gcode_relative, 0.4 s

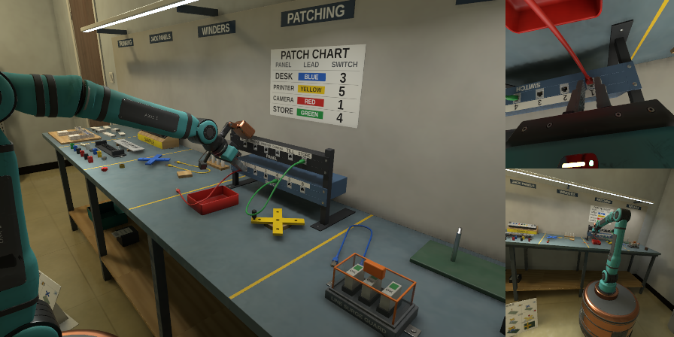R 589 -493 927, 51 -50 -70, 70 71 0, 19. Base. Camera -508 -619 1284, 95 7 -31, 7 -100 0

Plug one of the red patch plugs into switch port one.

G91 G1 X-7.7 Y7.4 Z-6.7 A-1.5 B-1.8 C0.0 S18.6
